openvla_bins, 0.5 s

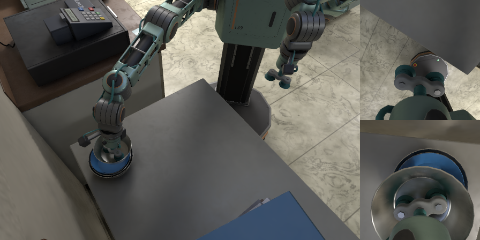R -219 113 867, -13 71 69, -81 -48 33, 0. L 291 -117 797, -6 57 82, -79 -53 31, 40. Camera 854, -1 -56 -83

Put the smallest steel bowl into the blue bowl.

113 132 130 127 130 130 0 128 128 128 128 128 128 255
